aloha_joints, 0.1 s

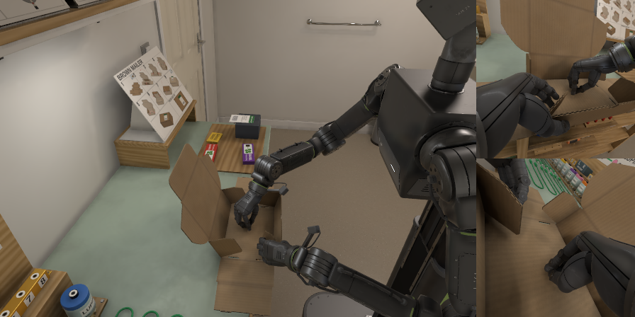R joints 25 25 -49 97 41 -53 1, 469 -8 863, -3 14 -99, 68 72 8, 0, tips 11 35 100, 19 40 105, 2 39 102, -10 39 101, -23 44 92. L joints -17 24 -14 120 47 -41 31, 385 78 903, 2 -79 -61, -100 -3 0, 33, tips 12 -19 105, 17 -69 105, 3 -61 105, -11 -58 102, -23 -58 92. Torso joints 819. Base. Camera 405 683 1599, 11 -82 -56, -99 -13 -1
[-0.303, 0.417, -0.243, 2.089, 0.827, -0.710, 0.534, 0.41, 0.012, -0.019, 0.105, 0.017, -0.069, 0.105, 0.003, -0.061, 0.105, -0.011, -0.058, 0.102, -0.023, -0.058, 0.092, 0.436, 0.429, -0.861, 1.693, 0.715, -0.930, 0.021, 0.00, 0.011, 0.035, 0.100, 0.019, 0.040, 0.105, 0.002, 0.039, 0.102, -0.010, 0.039, 0.101, -0.023, 0.044, 0.092, 0.819, 0.000, 0.000, 0.000]

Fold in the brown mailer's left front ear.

[-0.288, 0.398, -0.253, 2.082, 0.805, -0.722, 0.543, 0.13, 0.014, -0.038, 0.099, 0.017, -0.057, 0.104, 0.003, -0.057, 0.103, -0.010, -0.061, 0.103, -0.023, -0.062, 0.092, 0.428, 0.428, -0.862, 1.670, 0.730, -0.917, 0.011, 0.00, 0.011, 0.035, 0.100, 0.020, 0.042, 0.106, 0.001, 0.044, 0.107, -0.010, 0.042, 0.102, -0.023, 0.045, 0.092, 0.818, 0.000, 0.000, 0.000]
